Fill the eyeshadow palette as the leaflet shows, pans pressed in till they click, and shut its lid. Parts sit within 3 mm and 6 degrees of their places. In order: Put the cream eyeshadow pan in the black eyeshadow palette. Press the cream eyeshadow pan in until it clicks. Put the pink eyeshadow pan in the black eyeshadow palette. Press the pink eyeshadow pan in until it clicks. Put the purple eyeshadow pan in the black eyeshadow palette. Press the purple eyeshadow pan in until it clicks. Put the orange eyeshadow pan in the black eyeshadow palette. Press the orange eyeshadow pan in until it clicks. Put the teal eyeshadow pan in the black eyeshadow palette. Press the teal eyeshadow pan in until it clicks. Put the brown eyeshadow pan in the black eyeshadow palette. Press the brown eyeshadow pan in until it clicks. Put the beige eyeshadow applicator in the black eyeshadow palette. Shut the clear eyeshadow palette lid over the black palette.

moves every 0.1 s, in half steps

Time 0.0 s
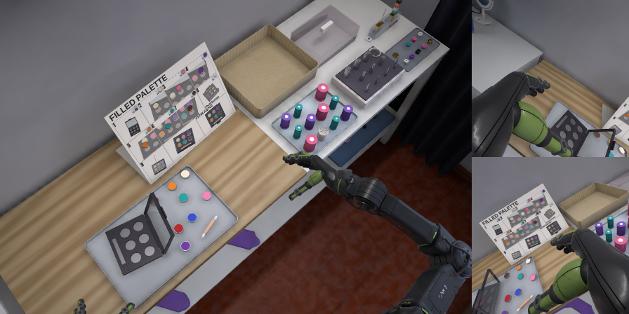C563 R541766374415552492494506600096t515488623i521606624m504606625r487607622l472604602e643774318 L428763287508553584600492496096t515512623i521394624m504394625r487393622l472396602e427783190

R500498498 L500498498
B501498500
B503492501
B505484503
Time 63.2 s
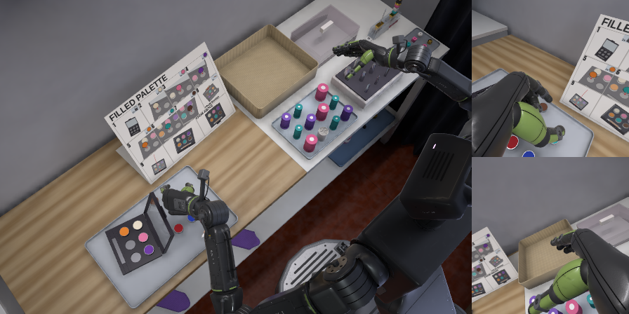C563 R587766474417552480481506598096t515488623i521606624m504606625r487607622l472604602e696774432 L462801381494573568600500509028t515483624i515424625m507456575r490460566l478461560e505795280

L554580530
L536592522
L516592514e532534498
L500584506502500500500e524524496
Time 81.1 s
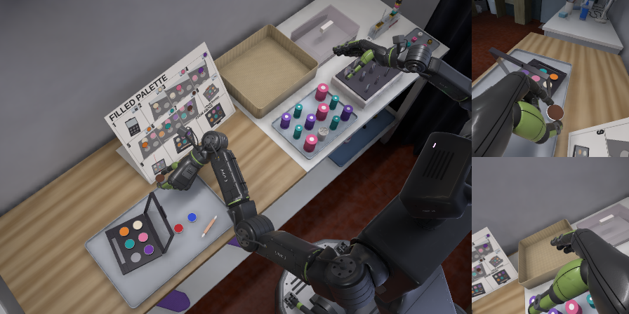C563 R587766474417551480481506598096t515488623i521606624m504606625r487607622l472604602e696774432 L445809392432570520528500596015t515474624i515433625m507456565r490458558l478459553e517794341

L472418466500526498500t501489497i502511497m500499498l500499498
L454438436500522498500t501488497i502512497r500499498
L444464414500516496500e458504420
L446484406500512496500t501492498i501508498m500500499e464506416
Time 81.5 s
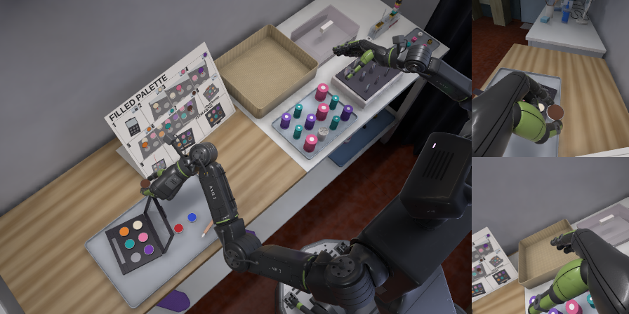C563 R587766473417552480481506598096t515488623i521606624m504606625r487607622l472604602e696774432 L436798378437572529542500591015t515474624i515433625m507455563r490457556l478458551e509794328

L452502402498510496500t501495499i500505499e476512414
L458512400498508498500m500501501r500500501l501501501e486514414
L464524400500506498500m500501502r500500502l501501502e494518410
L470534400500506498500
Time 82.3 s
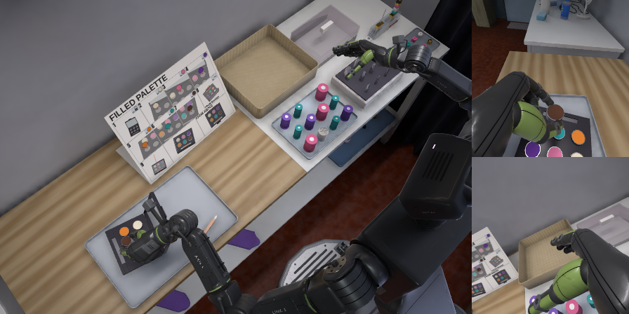C563 R587766473417552480481506598096t515488623i521606624m504606625r487607622l472604602e696774432 L425814338443574536554500584015t515474624i515433625m507456565r490457558l479459553e509802287

L514570436502510502500e538512416
L518566456502510502500e536508432
L516550478502508502500
L510534492500504502500
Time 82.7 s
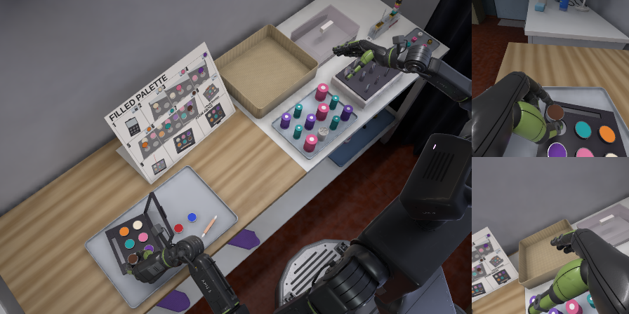C563 R587766473417552480481506598096t515488623i521606624m504606625r487607622l472604602e696774432 L428827330444572541559500580015t515474624i515433625m507456565r490457558l479459553e517805273

L506516500
L502504500500500500500
hold
hold
L498502508
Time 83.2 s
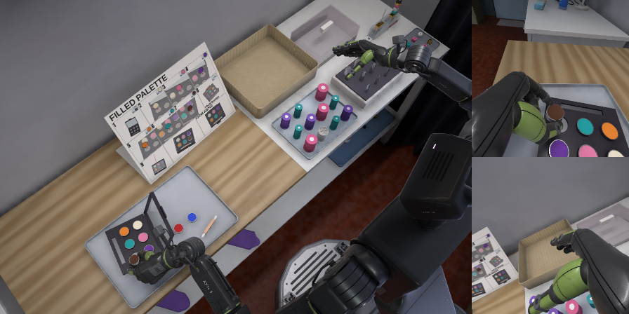C563 R587766473417552480481506598096t515488623i521606624m504606625r487607622l472604602e696774432 L428829331444572541560500580015t515474624i515433625m507456565r490457558l479459553e518806273

L496506518
L496510518
L498514510
L500512504
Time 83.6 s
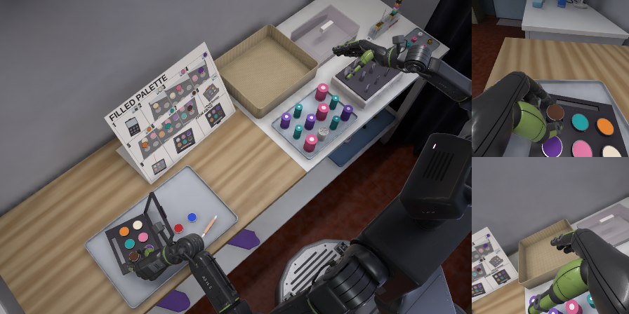C563 R587766474417552480481506598096t515488623i521606624m504606625r487607622l472604602e696774432 L427831334444572541560500580015t515474624i515433625m507456565r490457558l479459553e518807276

L502510500
hold
hold
L500498500
hold
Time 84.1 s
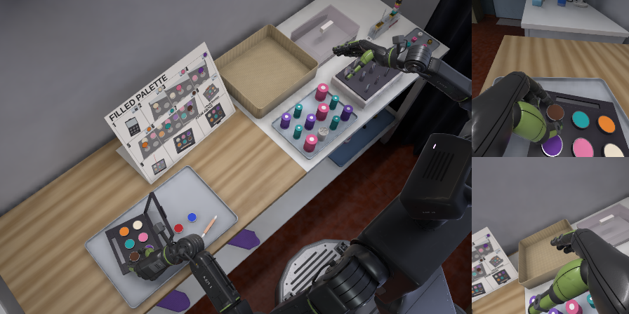C563 R587766473417552480481506598096t515488623i521606624m504606625r487607622l472604602e696774432 L427833334444572541560500580015t515474624i515433625m507456565r490457558l479459553e518807277

Lt500496499i501504499m500500501
Lt500499500i500501500
Lt500501500i500499500m500500499
Lt500503500i500497500m500500499
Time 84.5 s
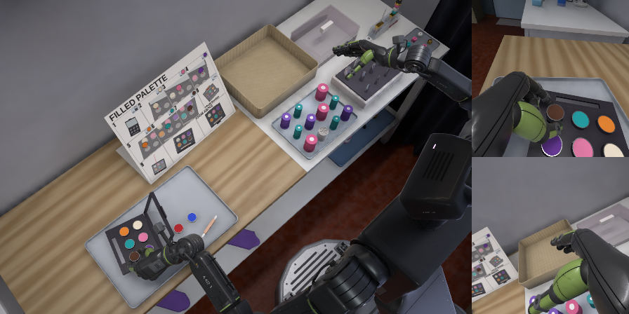C563 R587766473417552480481506598096t515488623i521606624m504606625r487607622l472604602e696774432 L427833334444572541560500580017t515475624i515431626m507456565r490457558l479459553e518807277

Lt500504500i500497500
hold
Lt500501500i500498500m500500503r500500502l500500502
Lm499500506r500502503
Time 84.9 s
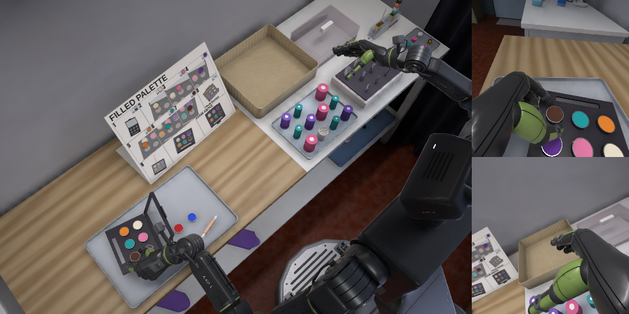C563 R587766473417552480481506598096t515488623i521606624m504606625r487607622l472604602e696774432 L427833334444572541560500580021t515478624i515429626m507456566r490458559l478459554e518807277

Lm499501507r500501503l501503503
L502496498m499500506l501502503
L502494498m500500502r500500502l500501504
L500488498m500500502r500500502
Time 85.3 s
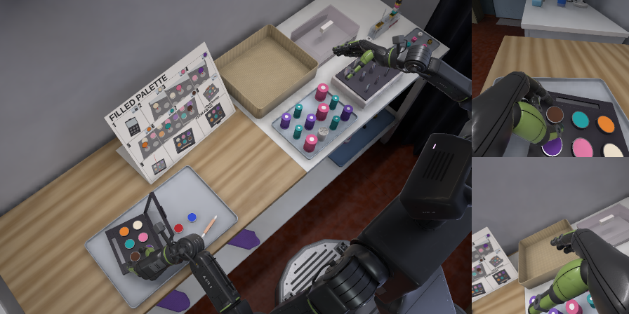C563 R587766473417552480481506598096t515488623i521606624m504606625r487607622l472604602e696774432 L427832334444572541560500580021t515478624i515427626m506457572r490459562l479461558e518807277

L500484500t500495500i500506500m500500502r500501504l500500503
L500484500
L500488502i500506500
L500490500t500496500i500506500
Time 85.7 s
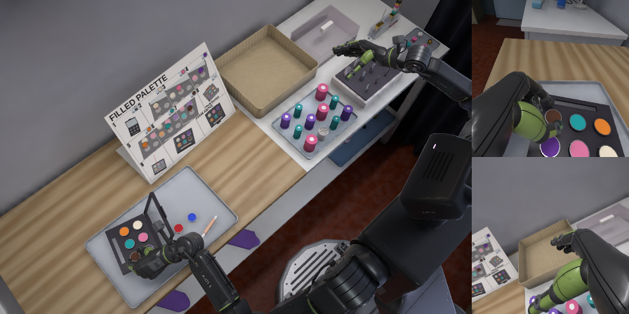C563 R587766473417552480481506598096t515488623i521606624m504606625r487607622l472604602e696774432 L427829335444572541560500580013t515473624i515433626m506457574r490460566l479461560e517807277

L502494500i500506500
L502494498t500496500i501506500
Lt500496500i501506500
Lt500496500i501506500
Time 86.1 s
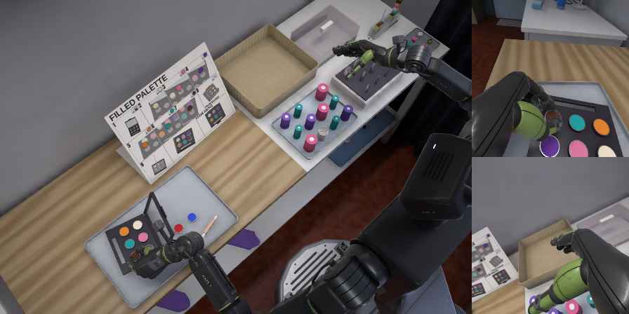C563 R587766473417552480481506598096t515488623i521606624m504606625r487607622l472604602e696774432 L427829334444572541560500580006t515469624i516440626m506457574r490460566l479461560e517807277

L500500498t499496500i500506500
L500502498t499496500i500506500
L502506500t500496500i501506499
L502508500t500496500i501505499
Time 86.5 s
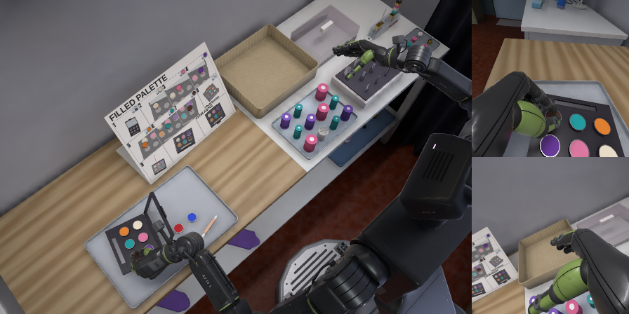C563 R587766473417552480481506598096t515488623i521606624m504606625r487607622l472604602e696774432 L427830335444572541560500580000t515464624i517448626m506457574r490460566l479461560e517807277

L502510498t500495500
L500512498t500495500e500498496
L500514500t500495500
L500518498t499497500
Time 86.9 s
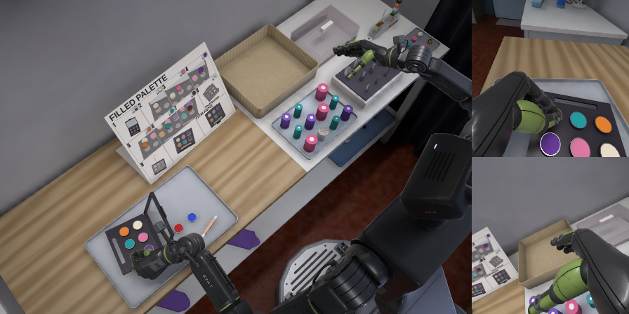C563 R588766473417551480481506598096t515488623i521606624m504606625r487607622l472604602e696774432 L427831335444571542560500580000t517461625i517448626m506457574r490460566l479461560e517807277

L500522498t499494498i501506498m500500499l500500499
L498526498t499489496i501511496m500500497r500500497l501500497
L500528498t499485494i502514494
Lm500500497r500500497
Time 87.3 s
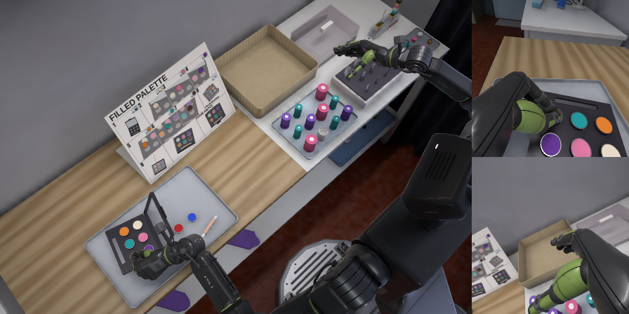C563 R588766473416551480481506598096t515488623i521606624m504606625r487607622l472604602e696774432 L427832334443571542560501580000t518460625i517450625m506457571r490460563l479461557e518807277

Lt498486495i502513495m500500497r500500497l501499497
Lm500500497
Lm500500497r500500497
L500522500m500500497r500500497l500500498
